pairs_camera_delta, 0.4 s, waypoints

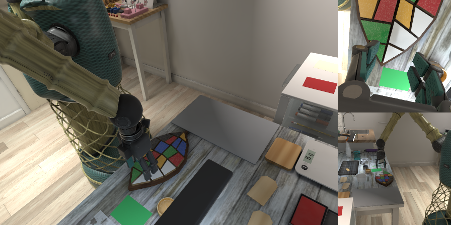R -86 169 701, 10 75 65, 76 36 -53, 65. Camera 668, -10 -75 -65

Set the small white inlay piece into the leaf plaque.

position x=+13 y=-75 z=-22 rotation rx=+0.0 ry=+0.0 rz=-0.1 grip=+46
